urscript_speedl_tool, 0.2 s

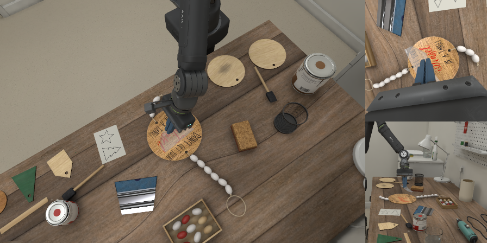R -77 706 254, -33 92 -21, -54 0 84, 2. Camera 811, -4 93 37, 100 5 0

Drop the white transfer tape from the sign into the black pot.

speedl(in_tool([-0.002, -0.003, -0.007, 0.00, 0.00, 0.00]), a=5)
rq_move(246)
